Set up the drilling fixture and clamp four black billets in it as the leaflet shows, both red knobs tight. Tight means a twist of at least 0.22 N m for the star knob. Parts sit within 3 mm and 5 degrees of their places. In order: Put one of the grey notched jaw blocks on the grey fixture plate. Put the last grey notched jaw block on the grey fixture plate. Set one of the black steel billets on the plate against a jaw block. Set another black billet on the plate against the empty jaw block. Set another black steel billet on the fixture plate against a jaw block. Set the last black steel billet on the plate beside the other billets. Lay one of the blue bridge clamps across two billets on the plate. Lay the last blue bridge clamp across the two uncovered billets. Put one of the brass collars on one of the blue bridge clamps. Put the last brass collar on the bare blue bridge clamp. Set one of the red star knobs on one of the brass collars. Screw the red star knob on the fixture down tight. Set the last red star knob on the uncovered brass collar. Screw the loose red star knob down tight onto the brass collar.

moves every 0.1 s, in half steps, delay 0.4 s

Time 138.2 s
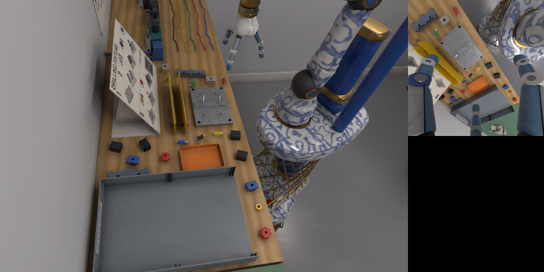C552 R540648460499600500555500416142t500418647i571541647m429541647e621588457

hold
R500494500
R500482500e500482500
R500466500e500464500
R500454500e500456500
R500448500e500458500
R500454500e500460500
R500460500e500460500
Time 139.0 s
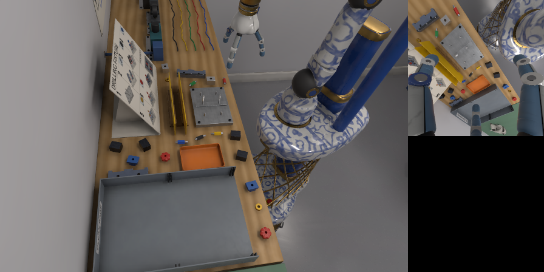C552 R540644460499600500555500416142t500418647i571541647m429541647e621584457

R500460500e500460500
R500466500e500460500
R500482500e500468500
hold
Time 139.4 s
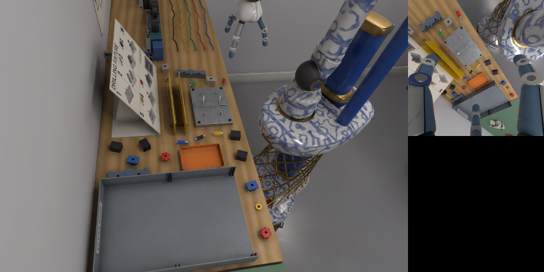C552 R540633460499600500555500416142t500418647i571541647m429541647e621575457

hold
hold
hold
R496502504500506500500t500501500i499500500m501500500
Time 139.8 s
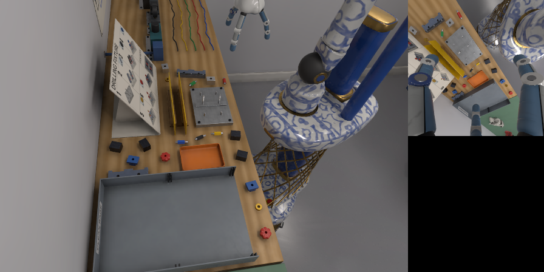C552 R540629460500600500555500416142t500418647i571541647m429541647e621569457

R493506507500514500500t500507500i494497500m506497500
R490510515500524500500t500512500i490494500m510494500
R486514521500534500500t500511500i491494500m509494500
R481522528500548500500t500509499i491495499m509495499
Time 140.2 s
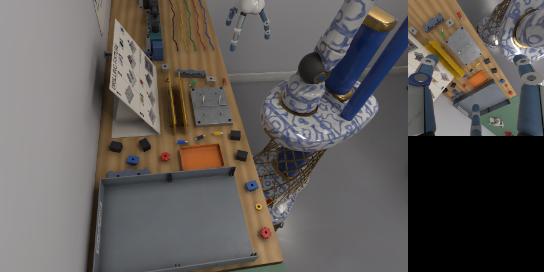C552 R540629460499600500553500415142t500418647i571541647m429541647e621569457

R476528534500560500500t500506500i491495500m509495500
R472530539500568500500t500505500i490495500m510495500
R469532543502574500500t500505500i490494500m510494500
R469534545502576500500t500507500i490494500m510494500
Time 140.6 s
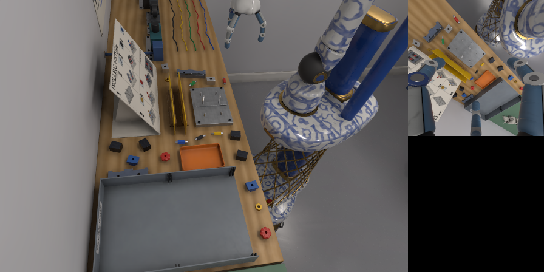C552 R536633464500600500530500404120t500432647i559534647m441534647e617568456

R469536545500576502500t500508500i490494500m510494500
R469536543500576502500t500508500i490494500m510494500
R471534543502576500500t500508500i496498500m504498500
R469534545502576500500t500508500i496497500m504497500
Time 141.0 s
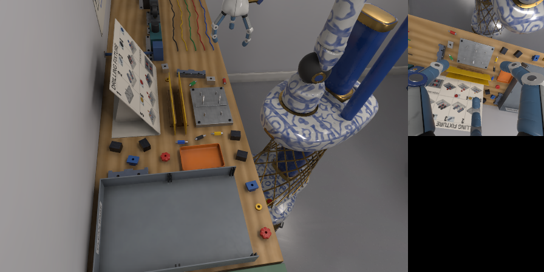C552 R530640474500600500475500403096t500439647i547527647m453527647e608568455

R469534545502576500500t500508500
R469536545502576500500t500501500i496498500m504498500
R469538543502576502500t500509499i486492497m514492497
R469544543500576502500t500505500i499500500m501500500
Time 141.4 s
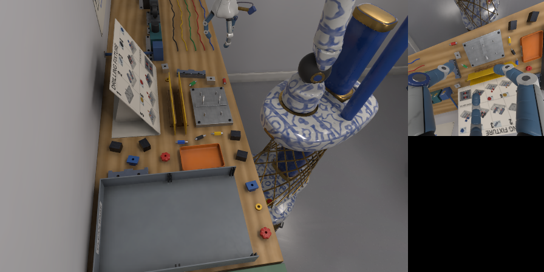C552 R523648483500600500425500433077t500450647i539522647m461523647e597569456

R469550545500576502500t500508499i494497499m506497499
R469560545502576500500t500500501i506504501m494504501
R469568543502576500500t500499500
R469578543502576502500
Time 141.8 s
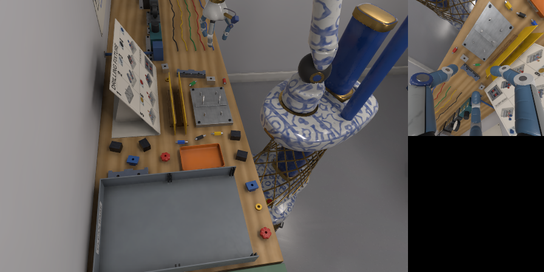C552 R517655492500600500402500478060t500457646i531518646m469518646e589570457

R469584545502576502500
R469586545502576502500
R469588545502576502500
R469590543502574502500
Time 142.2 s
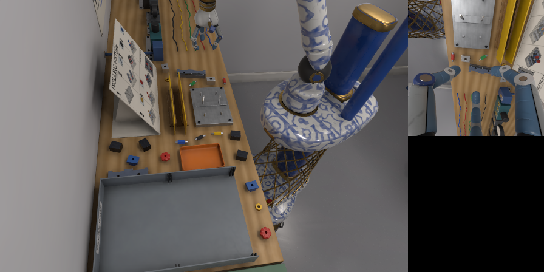C552 R509672503501600500410501543066t500458647i535521647m465521647e570577461

R471588541502572502500
R474580535500564502500
R479570530500554502500
R484556522502540502500
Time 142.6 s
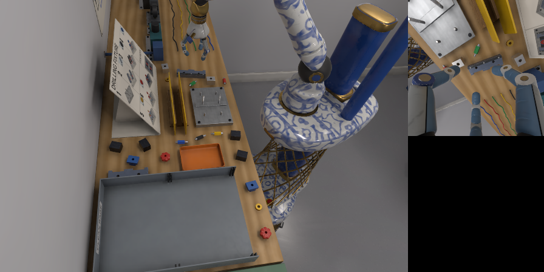C552 R502691513501600500448500585067t500458646i536521647m464521647e554589465

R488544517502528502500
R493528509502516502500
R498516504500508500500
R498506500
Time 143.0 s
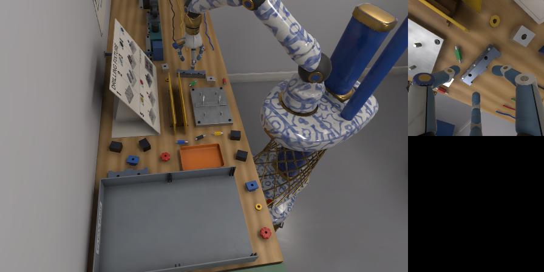C552 R497707519501600500488501599067t500458646i536521647m464521647e543601469

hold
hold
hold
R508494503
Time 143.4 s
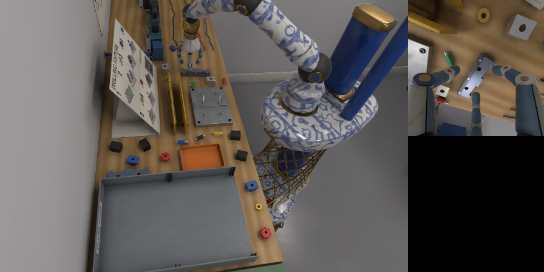C552 R496711521501600500496500600067t500458646i536521647m464521647e541604470

R517490508
R531490515500496500500
R542492523500494500500
R547494527500496502500
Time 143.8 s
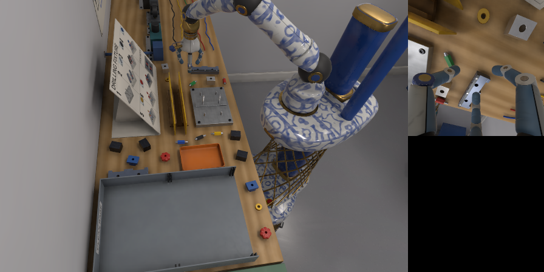C552 R497711521500600500496500600067t500458646i536521647m464521647e541604470

R549498527500496500500
R546504525500496500500
R538508520500496500500
R525510513
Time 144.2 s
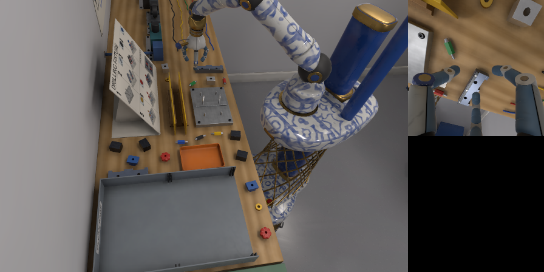C552 R505709526499600500493500600067t500458646i536521647m464521647e545600473

R511508507
R504506502
hold
hold
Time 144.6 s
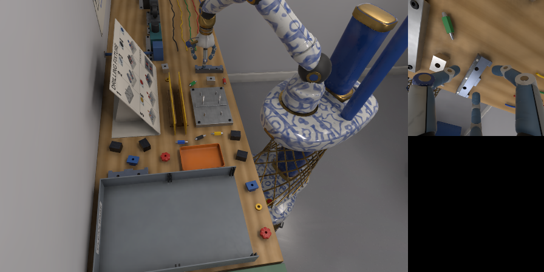C552 R513711530499600500490500599067t500458646i536521647m464521647e548598476

hold
R506502503
R512508505500498500500
R519516508
R525522511502498500500
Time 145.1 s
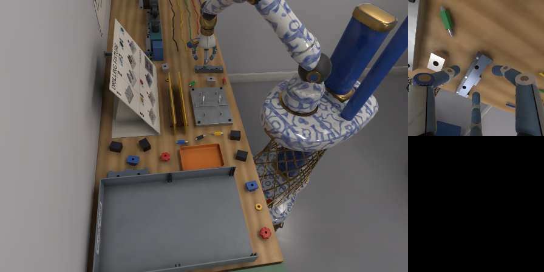C552 R514712531500600500490500600067t500458646i536521647m464521647e548599476

R525526513
R521532510
R513534505
R506532503
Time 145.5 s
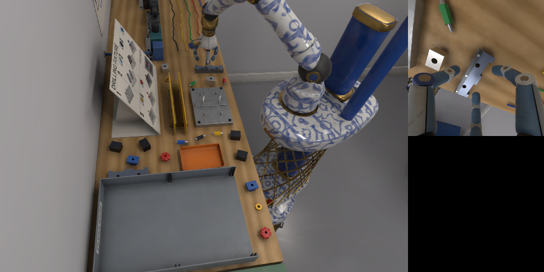C552 R517714532500600500489500599067t500458646i536521647m464521647e548599479

R502524500
R500514500
R500506500
hold
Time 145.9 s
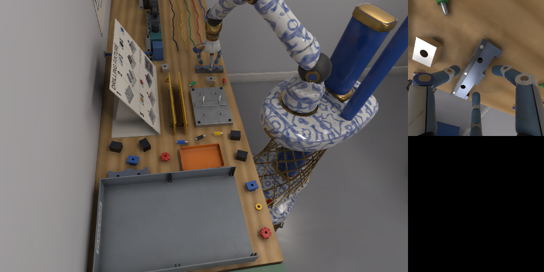C552 R521721534500600500489499599067t500458646i536521647m464521647e547602482

hold
Rt500503500i498498500m502498500
Rt500508500i493495500m507496500
Rt500512500i490494500m510494500
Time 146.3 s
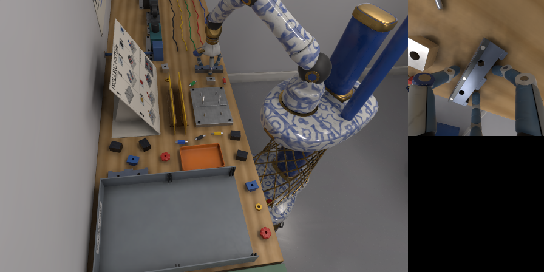C552 R521724534500600501489499599067t500458646i536521647m464521647e546603483

Rt500505500i496498500m504498500
Rt500505499i493496498m507496498
Rt500513495i484491493m516491493
Rt500522491i475486487m525485487
Rt500522491i478487488m521487489
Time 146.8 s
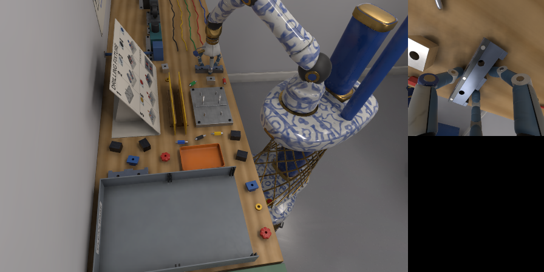C552 R521724534500600501489499599050t500466647i528516647m472516647e547603483

Rt500525490i478485488m521486489
R500494500
R502488500m520486489
R502476496i478484488
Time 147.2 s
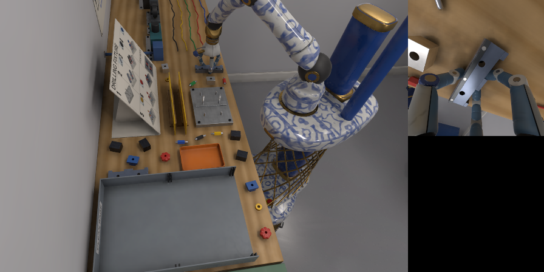C552 R521724534500600501488499599038t500468646i521514644m480513643e546603483

R505462488500498500500t500523491i479484488m519485489
R508442479
R511430469t500521492i481484489m518486490
R517422458i482485490m517487491
R522420446t500520492i483485490m516487491
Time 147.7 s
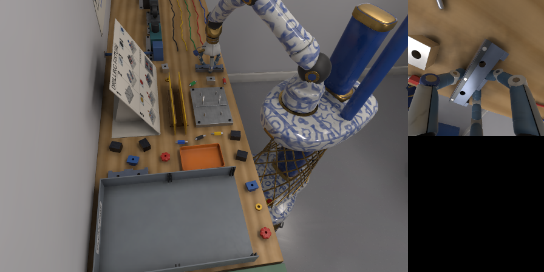C552 R521721533499600501488499599038t500469646i521514645m480514644e548600481

R527428431498498498500t500520493i484486491m515487492
R533438419i485486491m514488492
R532452409t500519493m514488493
R529466400498498498500i486487492m513488493
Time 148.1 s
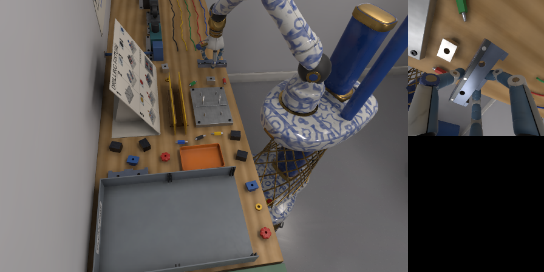C552 R524707526499600501488499599038t500469646i521514645m480513644e557588471

R519482395t500518493i487487492m512488493
R510492390498498498500i487487493m511489494
R496496387498498500500i488487493
R484496386498498500500t500518494
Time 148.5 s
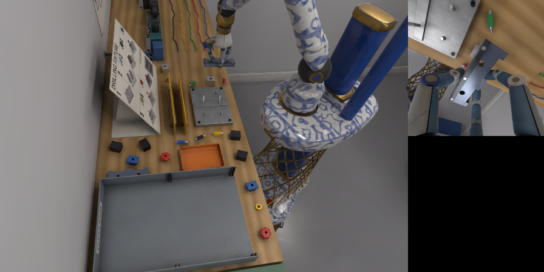C552 R531695507499600501486499599038t500468646i521513645m479513644e571577459

R473500391498498500500m510489494
R467506396498498498500
R467510410498498500500t500517494i489487494
R474512425498498500500i490488494m509490495
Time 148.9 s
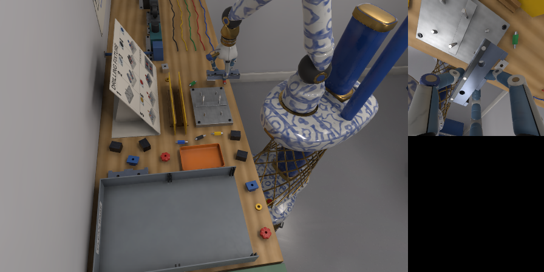C552 R532694483499600501485499599038t500468646i522513645m479513645e580573450

R480514446
R484514462m508490495
R492510479i491488494m508490496
R499506490t500517494m507490496
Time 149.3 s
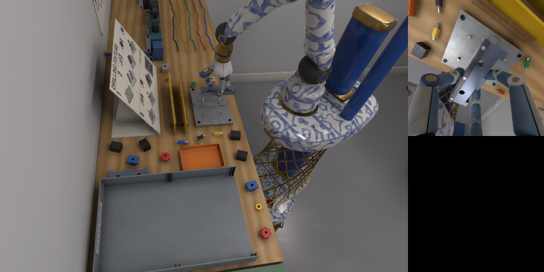C552 R526697462500600501483499599039t500467647i522513645m479512645e578574443

hold
R500498500
hold
hold
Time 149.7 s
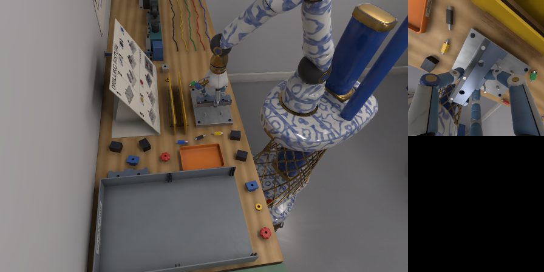C552 R523700455500600501483499599039t500467647i522513645m479512645e575576440

R500504502t500516494i492488495m506490496
R502514504500498502500
R504518504
R504516502498500502500
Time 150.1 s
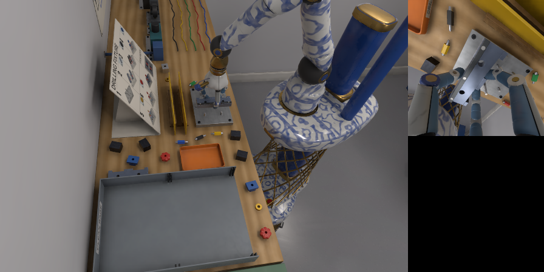C552 R523701454500600501483499599039t500467647i522513645m479512645e574576440

R502516502t500518494
R502516502
R504516502
R504516504500500502500
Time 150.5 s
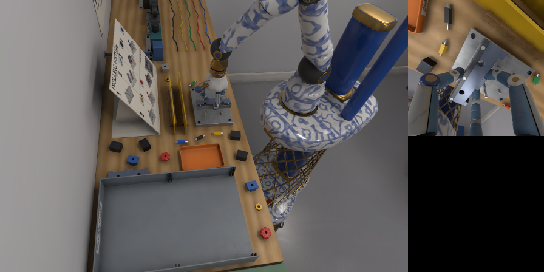C552 R524705455499600501482499598039t500467647i522512645m479512645e571578440

R504518504
R502518502
R502514500
R500512500
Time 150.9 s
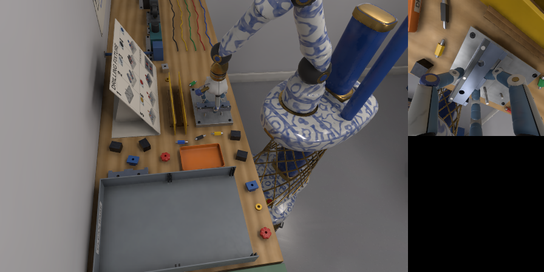C552 R524710456499600500482500598039t500467647i522512645m479512645e567580440

R500512500
R500514500t500517494i493487495m505490497
R500512500
R498510502
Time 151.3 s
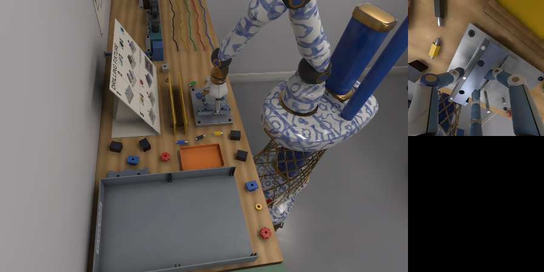C552 R524714456499600500482499598039t500467647i522512645m479512645e564582441

R500504500
R500498500
hold
Ri494488496m504491497
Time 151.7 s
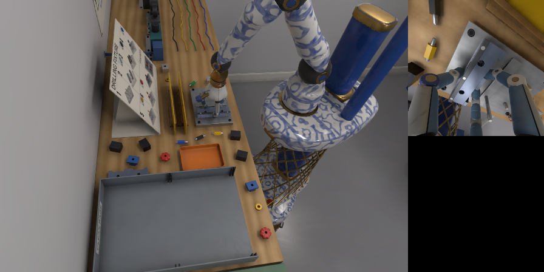C552 R524718456499600500482499598039t500467647i522512645m478512645e560584441

R500500500t500513496i494493497m504494498
R500500500500500502500t500504499i498497499m501498499
Rt500499500i501500500m499500500
Rt500499500i501500500m499500500
Rt500499500i502501500m498501500
Rt500498500i502501500m498501500
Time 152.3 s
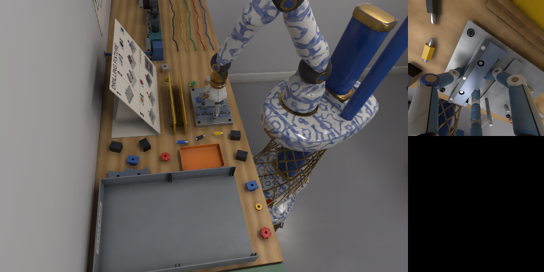C552 R524719456498600500482499598040t500466647i522513645m478512645e560584442

Rt500495499i507504500m493504500
Rt500495500i510505501m490506501
R500500500t500498500i508504501m492505501
Rt500502500
hold
R500496500
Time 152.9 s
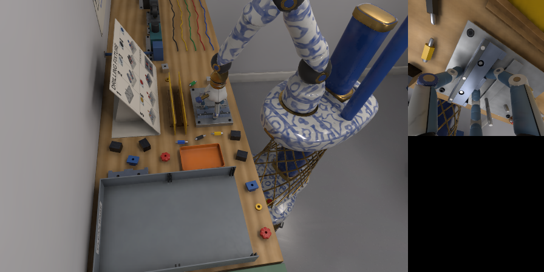C552 R524719456498600500482499598051t500461647i527516646m473515645e560584442

R500490500
R498482498500498500500
R496472496500494500500
R493462487500484500500
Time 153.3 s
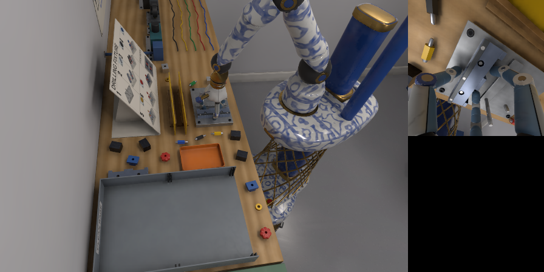C552 R524719456498600500482499598060t500462647i533519647m467519646e560584442

R492454479502474498500
R485448470502462498500
R480444462502452500500
R475446453502442500500
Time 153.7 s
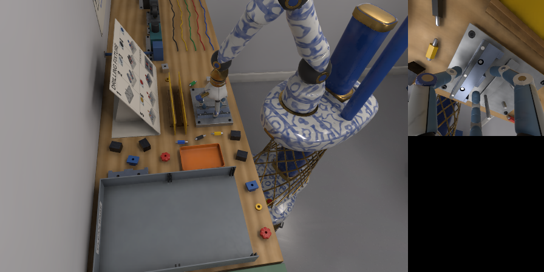C552 R524714455498600500479500598060t500462647i533519647m467519646e565581441

R473452447502434498500
R470464444502430498500
R470474444502430498500
R470482444502428498500
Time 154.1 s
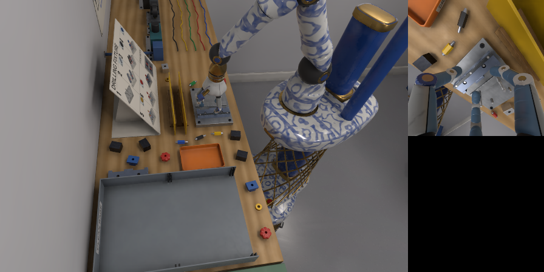C552 R520702448497600501449498586060t500462647i533519647m467519646e574577439

R470490444500428498500
R470498444500430500500
R472500445502430500500
R472500443502430498500
